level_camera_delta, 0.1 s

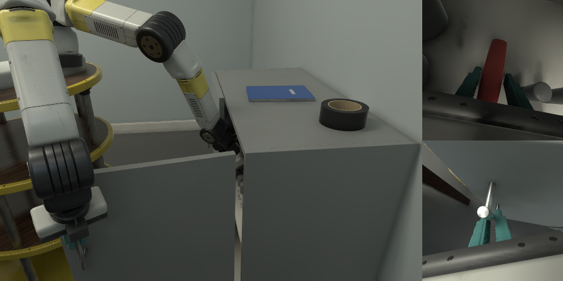R -285 442 454, -27 88 38, 81 0 58, 12. L 148 623 937, 58 81 8, 5 6 -100, 46. Camera 1114, -1 44 90, 100 2 0

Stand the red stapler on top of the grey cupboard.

R504498501499500500488 L500500500500500500460
